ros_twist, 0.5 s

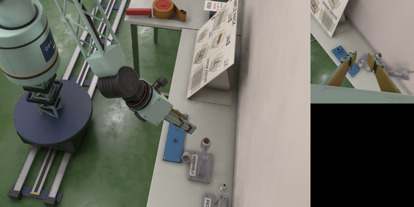R 842 -424 181, 58 21 -79, 63 -73 27, 47. Camera 850 -1037 1172, -10 56 -82, 98 18 0

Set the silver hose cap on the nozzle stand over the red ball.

twist: {linear: {x: -0.029, y: 0.017, z: -0.053}, angular: {x: -0.40, y: 0.51, z: 0.61}}
gripper: {position: 0.047}
